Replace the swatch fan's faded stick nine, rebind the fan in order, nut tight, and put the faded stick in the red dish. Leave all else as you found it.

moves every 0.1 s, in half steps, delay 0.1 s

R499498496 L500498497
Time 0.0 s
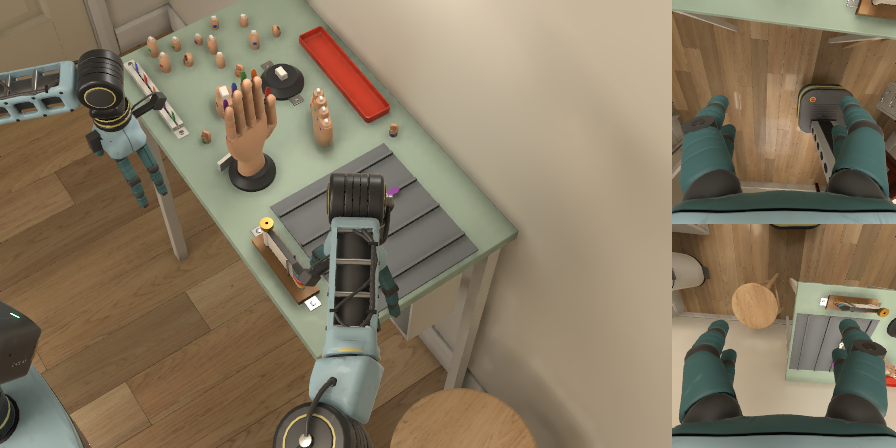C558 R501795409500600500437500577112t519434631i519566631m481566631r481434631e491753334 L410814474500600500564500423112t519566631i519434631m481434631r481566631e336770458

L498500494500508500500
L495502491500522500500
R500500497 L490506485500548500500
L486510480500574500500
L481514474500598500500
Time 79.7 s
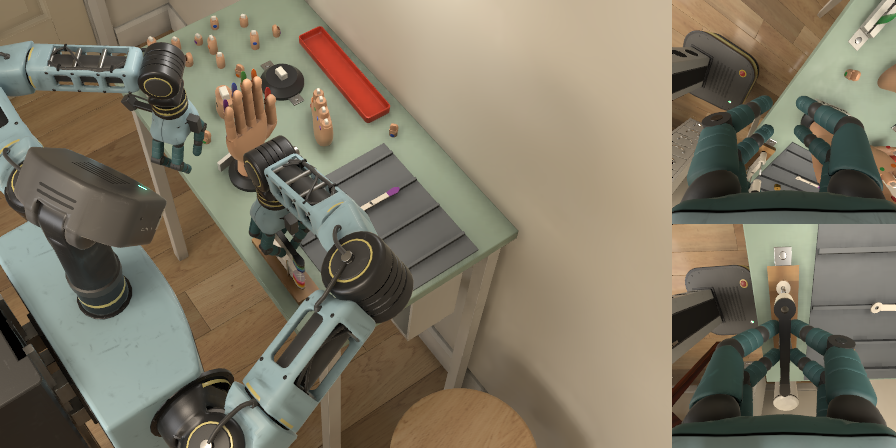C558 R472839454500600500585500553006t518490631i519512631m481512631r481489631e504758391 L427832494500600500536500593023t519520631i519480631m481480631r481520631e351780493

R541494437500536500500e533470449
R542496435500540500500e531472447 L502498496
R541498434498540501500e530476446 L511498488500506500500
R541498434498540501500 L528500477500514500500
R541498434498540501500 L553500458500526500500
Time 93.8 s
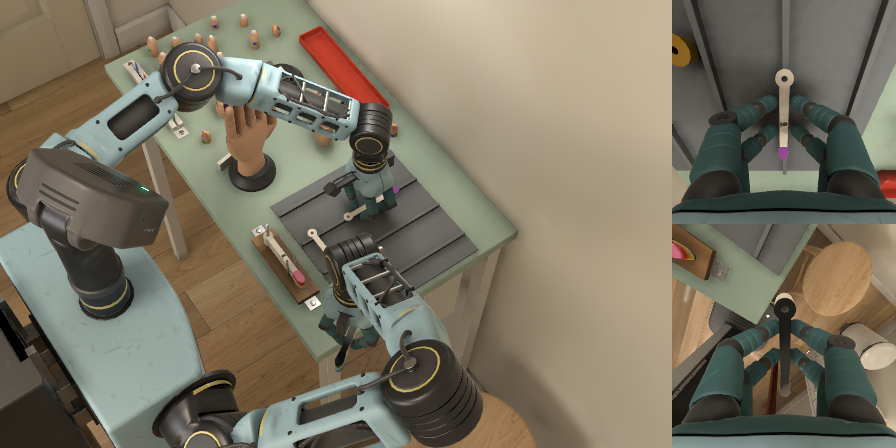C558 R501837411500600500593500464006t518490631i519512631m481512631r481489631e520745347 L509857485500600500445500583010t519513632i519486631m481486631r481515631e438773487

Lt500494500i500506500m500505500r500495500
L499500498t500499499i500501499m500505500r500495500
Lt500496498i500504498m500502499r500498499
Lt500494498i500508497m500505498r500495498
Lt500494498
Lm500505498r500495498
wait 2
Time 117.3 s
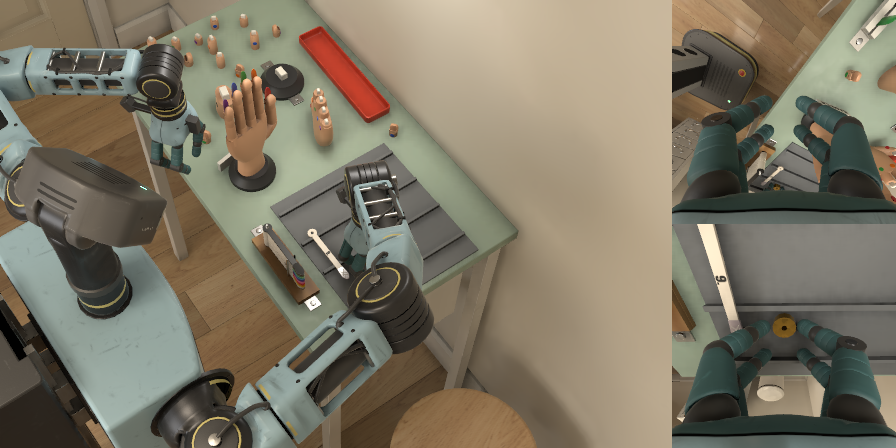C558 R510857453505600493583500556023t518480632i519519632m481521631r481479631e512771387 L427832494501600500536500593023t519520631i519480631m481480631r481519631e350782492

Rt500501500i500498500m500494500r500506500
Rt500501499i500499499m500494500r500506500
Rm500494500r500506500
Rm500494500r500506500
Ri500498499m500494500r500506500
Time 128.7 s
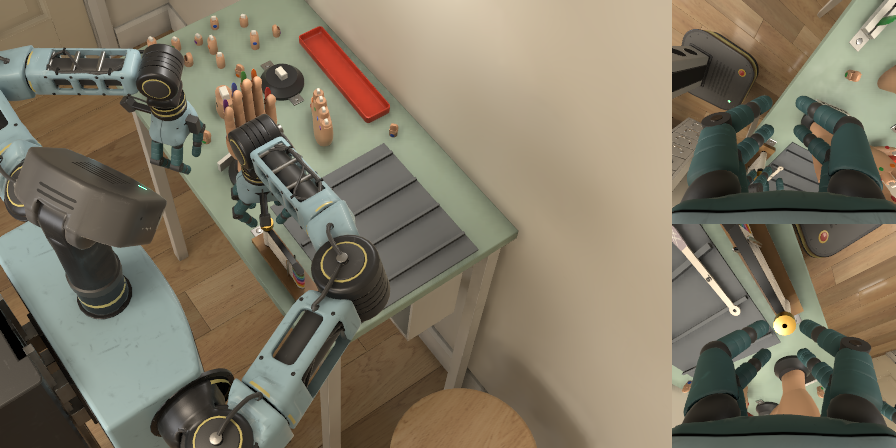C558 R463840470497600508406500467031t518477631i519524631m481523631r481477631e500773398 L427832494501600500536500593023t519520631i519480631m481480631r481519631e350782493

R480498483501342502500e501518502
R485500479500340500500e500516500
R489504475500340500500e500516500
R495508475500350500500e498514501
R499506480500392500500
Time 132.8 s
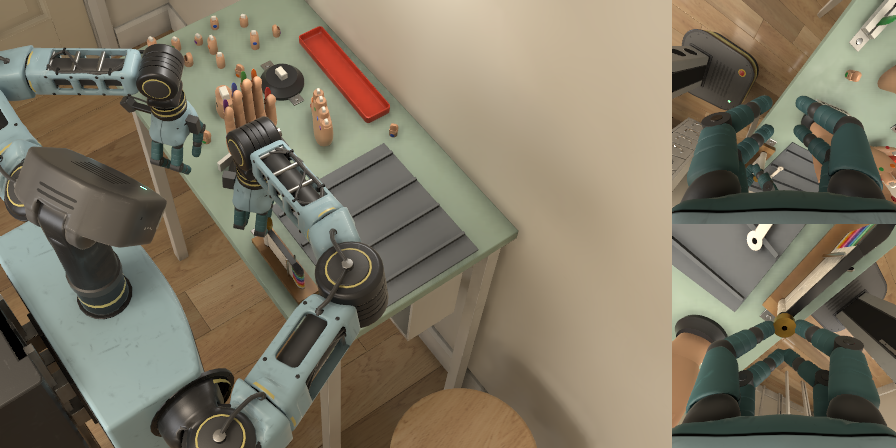C558 R460841467492600503463500407017t518484630i519517631m481505630r481495630e500776398 L427832494501600500536500593023t519520631i519480631m481480631r481519631e350783493

R516498516500656500500e496482501
R520498512502656499500
R522498508502656499500
R523496502502656499500e496484501
R523498496500658500500e493484504
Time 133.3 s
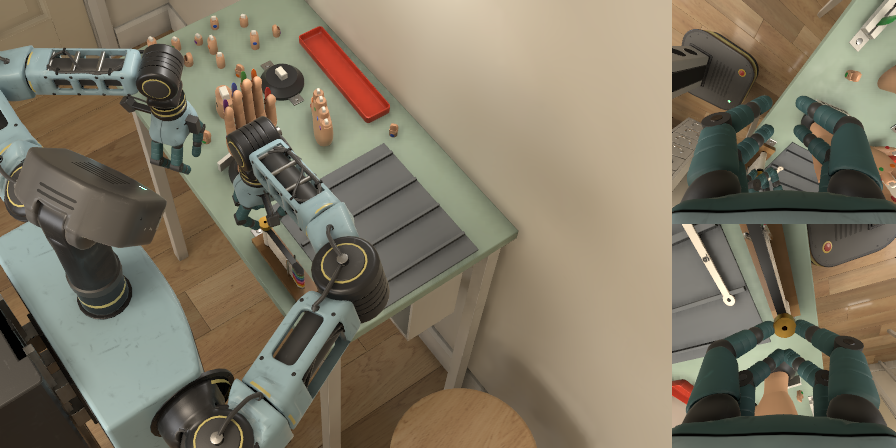C558 R464841470499600509401500489017t518484630i519517631m481505630r481495630e499773398 L427832494501600500536500593023t519520631i519480631m481480631r481519631e350783493

R524498491500658500500e491480505
R520498486500658500500e491484505
R519498482500658500500e493486504
R513498478502658499500e493484501
R511498475502656499500e493488504
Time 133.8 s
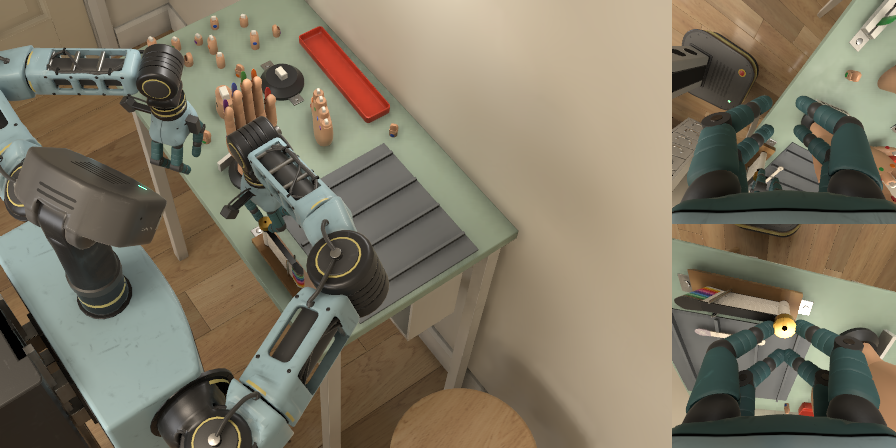C558 R468841468507600505436500577017t518484630i519517631m481505630r481495630e499770399 L427832494500600500536500593023t519520631i519480631m481480631r481519631e350782493

R504498473502656499500e494490502
R501498473500656500500e494492502
R494498474500658500500e491492505
R489498475500658500500e491492505
R485498479500658500500e491488502
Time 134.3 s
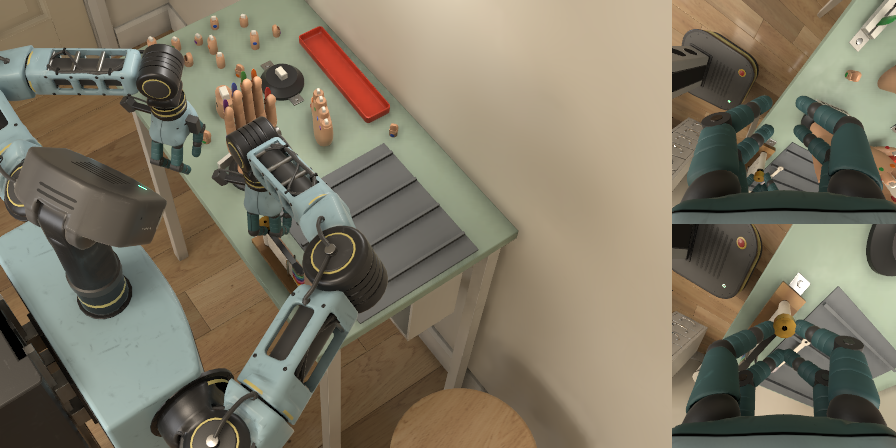C558 R468841463508600496549500587017t518484630i519517631m481505630r481495630e497767399 L427832494500600500536500593023t519520631i519480631m481480631r481519631e350782493

R482498481500656500500
R478498487500656500500
R477498491500656500500e494494502
R478498495500642500500e493488501
R482498500500618500500
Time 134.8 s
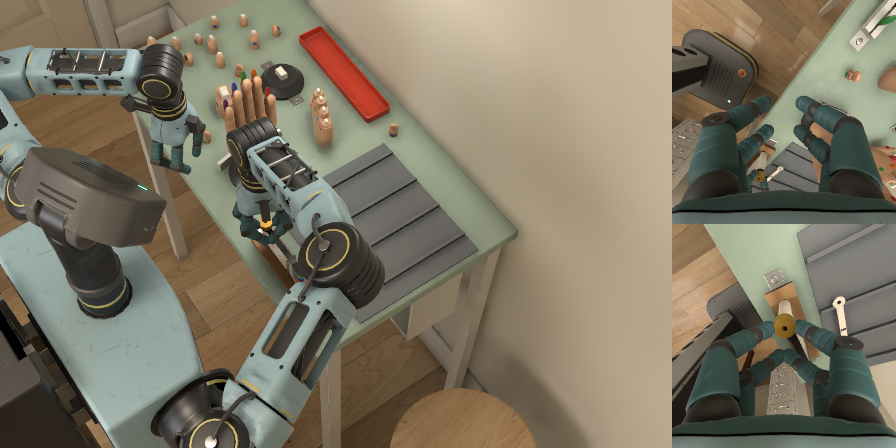C558 R464841461501600491600500508017t518484630i519517631m481505630r481495630e496766399 L427832494500600500536500593023t519520631i519480631m481480631r481519631e350782493

R487498500500582500500t500511496i500482492m500484491r500516491
Rt500499500i500499500m500499500r500499500
Rt500498500i500502500m500502500r500498500
Rt500496500i500504500m500504500r500496500
Rt500492500i500508500m500514500r500487500
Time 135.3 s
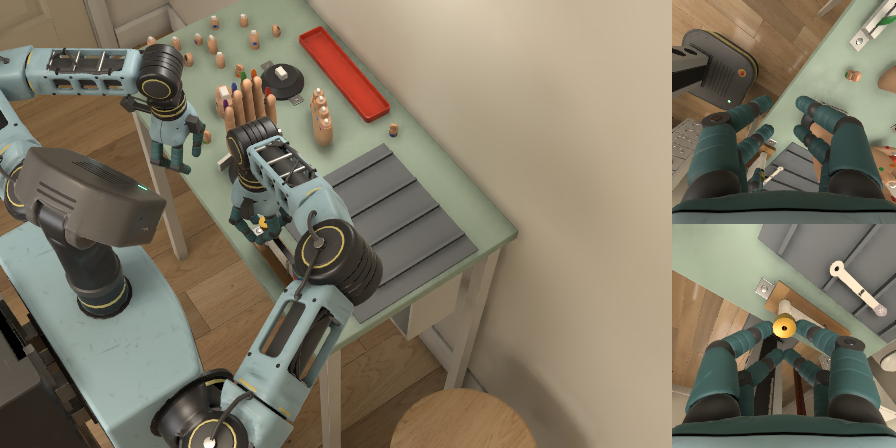C558 R462841461497600491593500463021t518482630i519519631m481507631r481492630e495764399 L427832494501600500536500593023t519520631i519480631m481480631r481519631e350782493

Rt500491501i500508500m500515501r500486501
Rt501496501i500504500r500488501
Rt501501501i500499500m500507500r500493500
R503496495502474499500i500497500
R510492494500428500500m500502500r500498500
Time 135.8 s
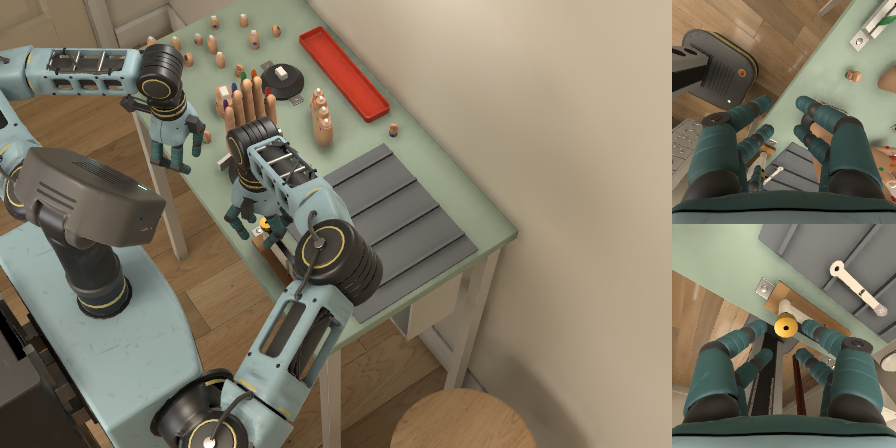C558 R462841461497600491594500465033t519476631i519525631m481522631r481478631e496764399 L427832494501600500536500593023t519520631i519480631m481480631r481519631e350782493

R518490493500382500500e506508498
R521492498500356500500e504508499
R523496502500346500500e504508499
R522498508500344500500e503508500
R519500513500342500500e503510500
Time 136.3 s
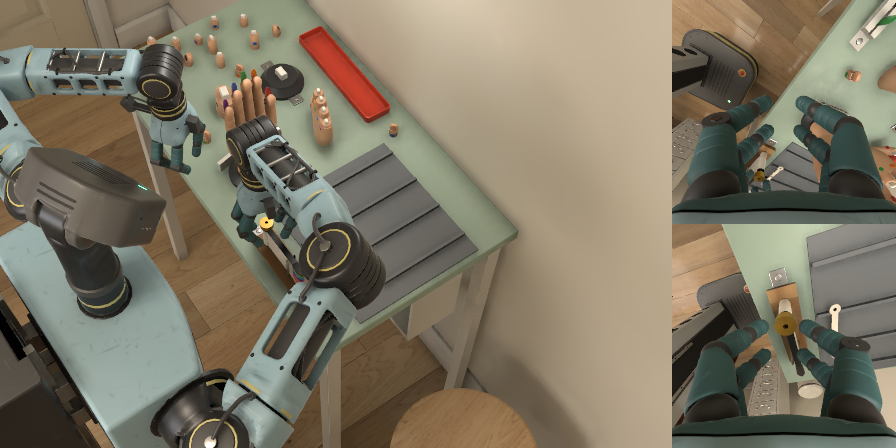C558 R467840461505600493584500554031t519477631i519523631m481523631r481477631e497766399 L427832494501600500536500593023t519520631i519480631m481480631r481519631e350782493

R516500516500342500500e504516502
R510500518500342500500e504516502
R505498519500342500500e503514503
R500498521500342500500e503512500
R494498521500342500500e503514500
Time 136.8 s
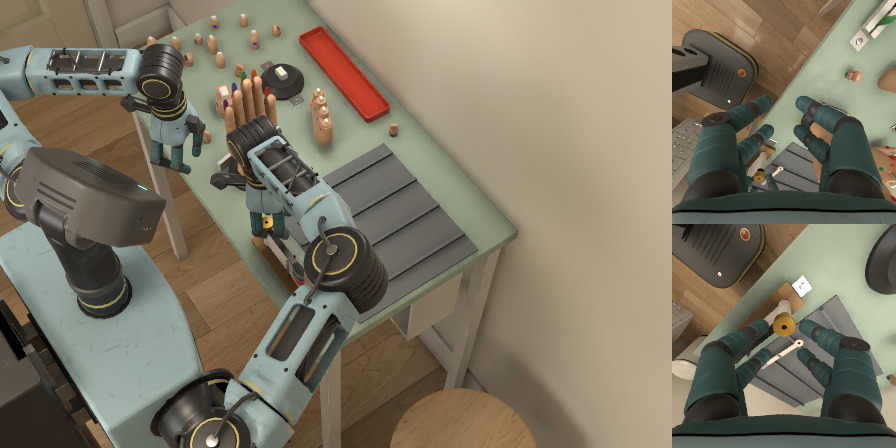C558 R469840465509600500501500600031t519477631i519523631m481523631r481477631e498768399 L427832494501600500536500593023t519520631i519480631m481480631r481519631e350782493

R488500520500342500500e503516500
R486500517500342500500e503516500
R482498513500342500500e504518499
R479498510500342500500e503520500
R477498504500342500500e503520500
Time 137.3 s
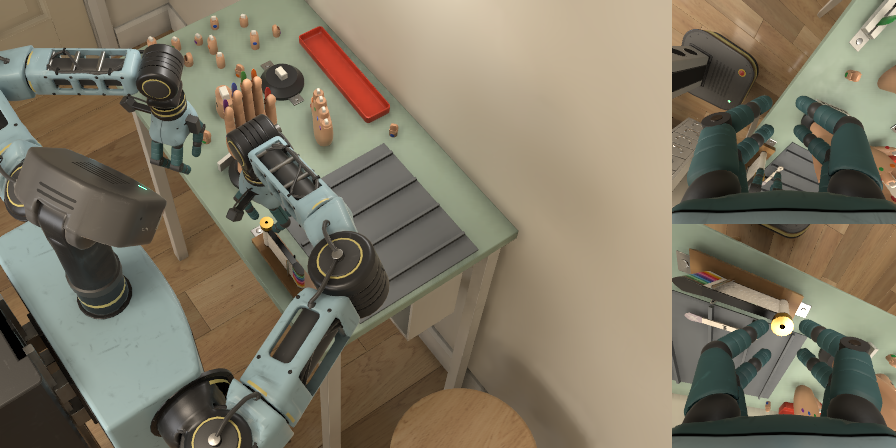C558 R466840470503600508407500536031t519477631i519523631m481523631r481477631e499771398 L427832494501600500536500593023t519520631i519480631m481480631r481519631e350782493

R476500499500342500500e501520502
R476500494500342500500e503518497
R477500488501342502500e501518502
R480498483501342502500e501516502
R482498479500342500500e500512500
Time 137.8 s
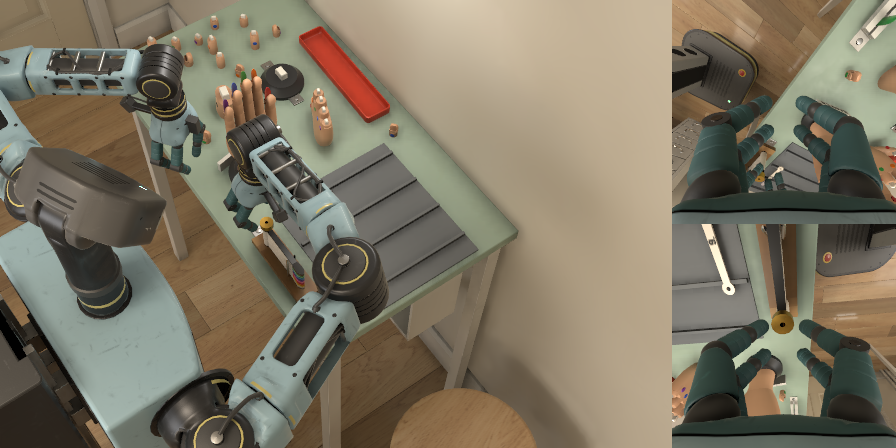C558 R461840469495600507419500441031t519477631i519523631m481523631r481477631e500774398 L427832494501600500536500593023t519520631i519480631m481480631r481519631e350782493

R488502476500342500500e500518500
R494506474500340500500e500518500
R499508477500368500500e500514500
R500506484501414502500
hold
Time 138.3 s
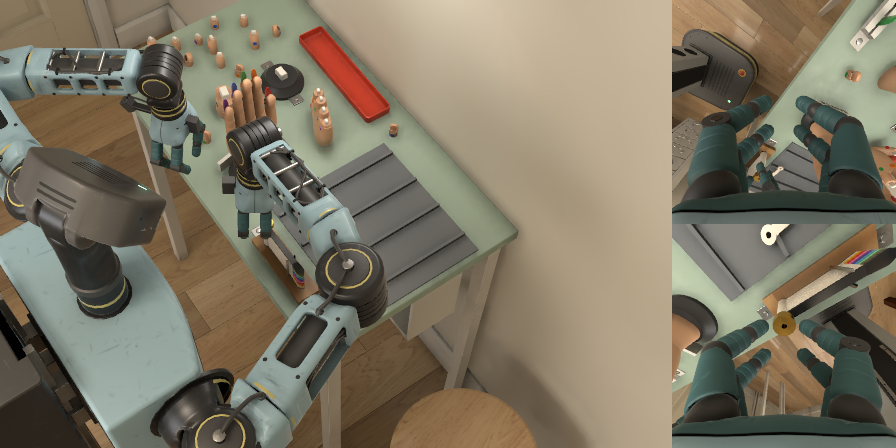C558 R460841465492600499510500401031t519477631i519523631m481523631r481477631e500777398 L427832494501600500536500593023t519520631i519480631m481480631r481519631e350782493

R499500496
hold
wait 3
R502498499
R503498497
hold
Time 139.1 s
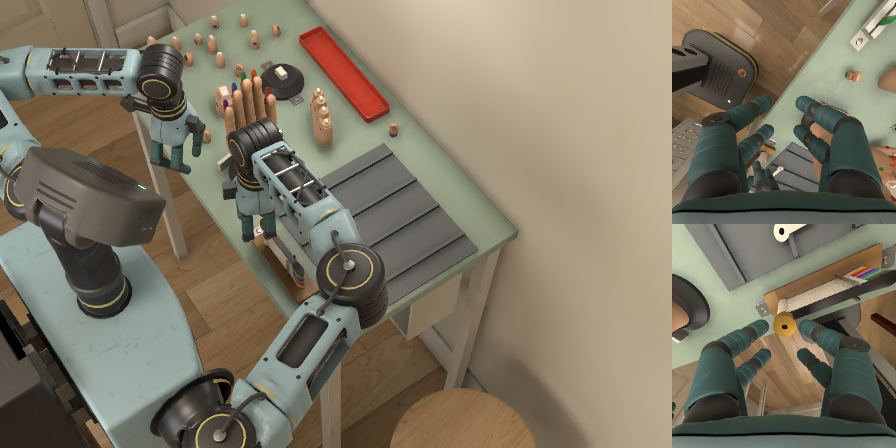C558 R460841465491600498520500402031t519477631i519523631m481523631r481477631e500778398 L427832494501600500536500593023t519520631i519480631m481480631r481519631e350782493

hold
hold
Rt500506500i500495500m500495500r500505500
hold
Rt500506500i500495500m500495500r500505500
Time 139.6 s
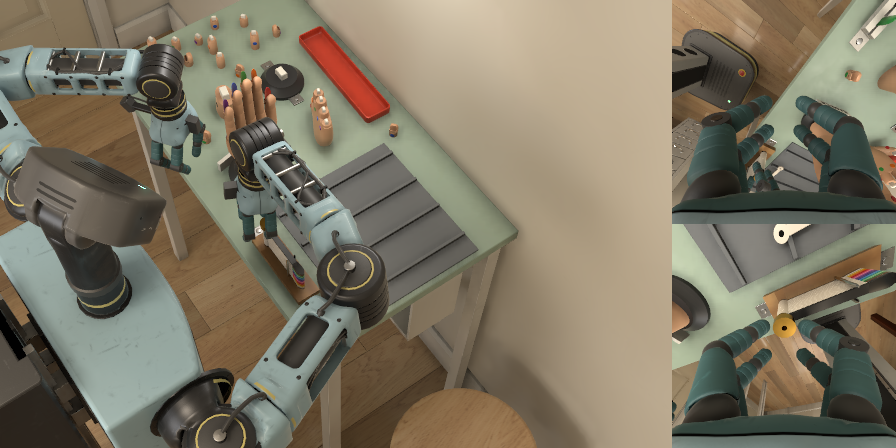C558 R460841465491600498520500402026t519480631i519521631m481521631r481479631e500778398 L427832494501600500536500593023t519520631i519480631m481480631r481519631e350782493

Rt500506500i500495500m500495500r500505500
Rt500501500i500499500m500495500r500505500
Rm500495500r500505500
R500500497i500500499m500495500r500505500
Rm500495500r500505500
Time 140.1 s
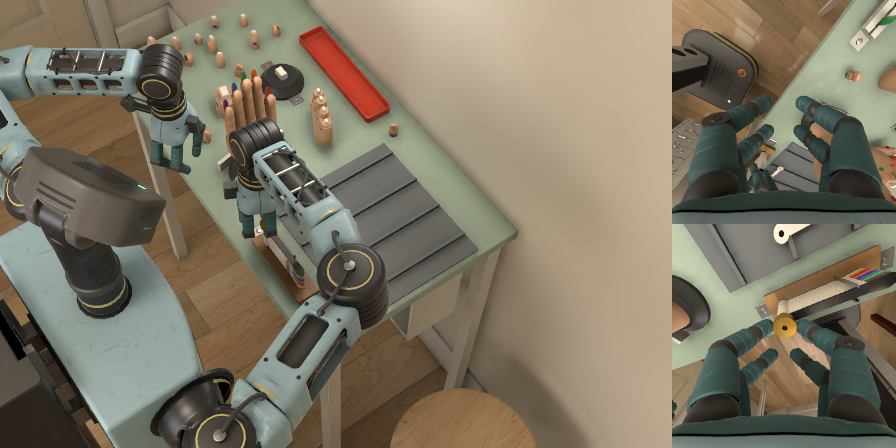C558 R460841465491600498520500402021t519482632i519520631m481513631r481487631e500778398 L427832494501600500536500593023t519520631i519480631m481480631r481519631e350782493

Rm500495500r500505500
Rm500495500r500505500
Rm500495500r500505500
Rm500495500r500505500
Rt500510496i500487496m500488494r500511494
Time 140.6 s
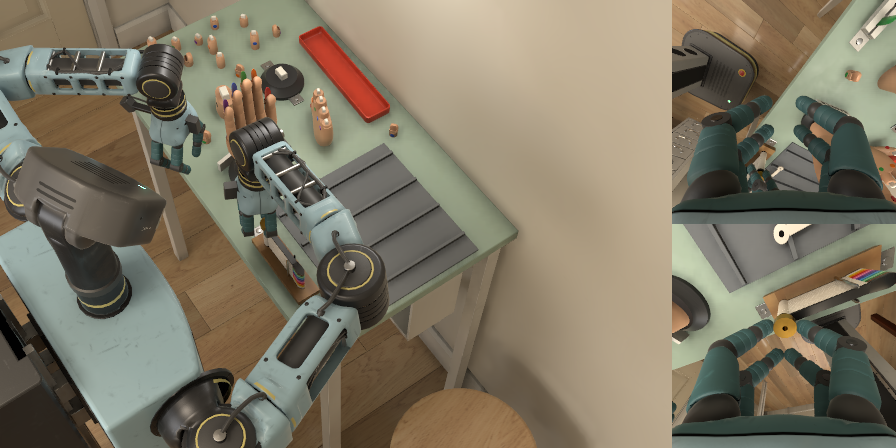C558 R460841465491600498520500402021t519483632i519520631m481507632r481493632e500778398 L427832494501600500536500593023t519520631i519480631m481480631r481519631e350782493

Rt500518492i500475490m500477486r500522486
R500498497500504500500t500524488i500466482m500470477r500530477
R500496500500524500500t500522489m500471479r500529479
R500496506500552500500m500471479
R501496510502590499500
R503496516502624499500e495486504
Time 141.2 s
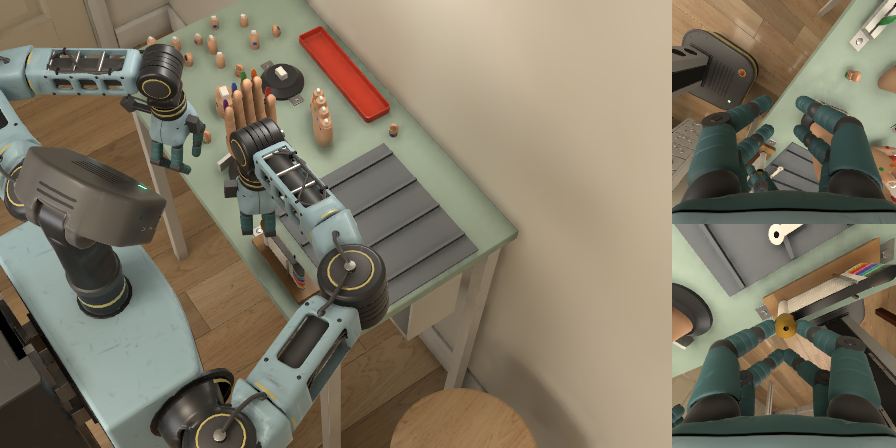C558 R460841465491600499510500400017t519486630i519519631m481505630r481495630e501778398 L427832494500600500536500593023t519520631i519480631m481480631r481519631e350782493

R507496518500644500500
R511496517500654500500
R516496513500656500500e494484505
R519498510500656500500e496480501
R521498506500656500500
